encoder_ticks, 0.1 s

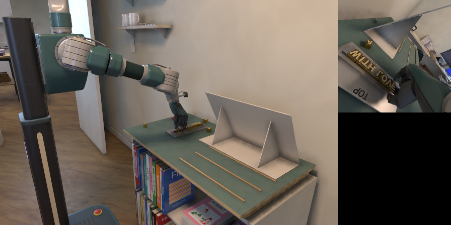R joints 70 15 -97 67 61 -108 142, 549 -108 88, -16 -1 -99, 0 -100 1, 22, tips 15 21 124, 15 73 125, 6 43 74, -10 41 64, -22 40 58. Torso joints 653. Base. Camera -161 -1015 569, 55 77 -32, 81 -58 -1
2848,2222,947,2808,2747,823,3661,22,15,21,124,15,73,125,6,43,74,-10,41,64,-22,40,58,653,0,0,2048

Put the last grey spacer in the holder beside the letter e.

2856,2229,953,2822,2751,811,3663,22,15,21,124,15,73,125,6,44,74,-10,41,65,-22,40,58,653,0,0,2048
